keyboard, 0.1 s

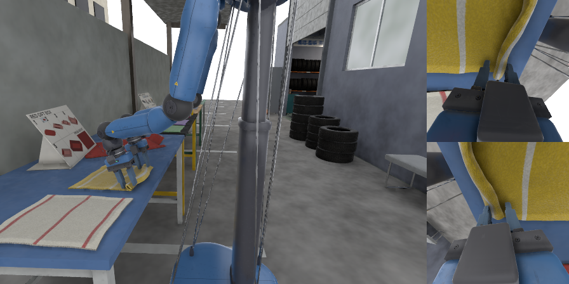R -329 407 1044, 28 96 1, -96 28 1, 33. L -330 408 842, 29 96 1, 96 -28 -1, 36. Base. Camera 1232, 1 26 97, 100 -3 0

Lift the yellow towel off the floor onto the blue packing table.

R> d1 j2 z17 L> d1 r1 j2 z15
